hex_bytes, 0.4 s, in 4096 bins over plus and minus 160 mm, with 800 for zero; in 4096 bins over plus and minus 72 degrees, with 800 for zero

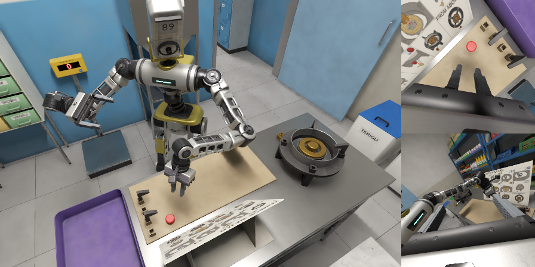R -366 544 647, 97 10 -20, -22 28 -93, 110. L -96 797 464, -13 96 -25, -88 0 48, 30. Base. Camera 946, 0 71 70, 100 1 0

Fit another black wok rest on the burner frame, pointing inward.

800800800800800800000A969CC93177880D9B6BB0800800800
